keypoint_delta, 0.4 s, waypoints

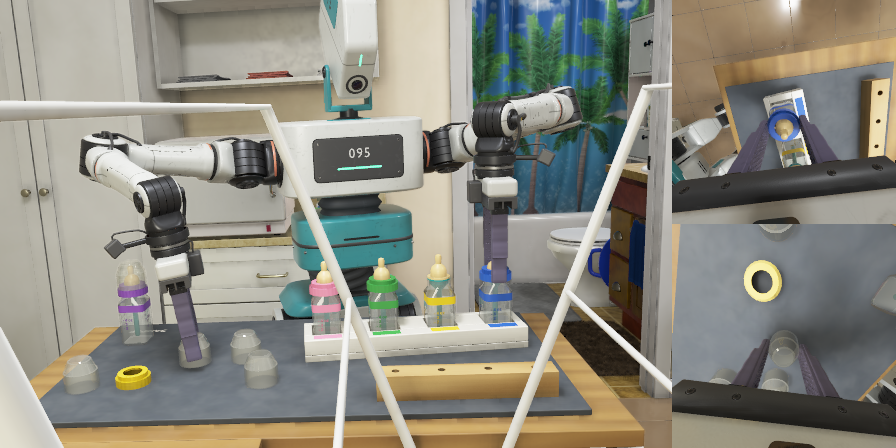R -259 384 1006, 12 99 3, -21 0 98, 50. L 262 293 1060, 0 100 0, -4 0 -100, 52. Base. Camera 1285, -1 18 98, 100 5 0

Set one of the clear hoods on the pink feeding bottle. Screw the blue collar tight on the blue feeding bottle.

R539440506500499505502500496 L500502500500500504500500496 B500500500
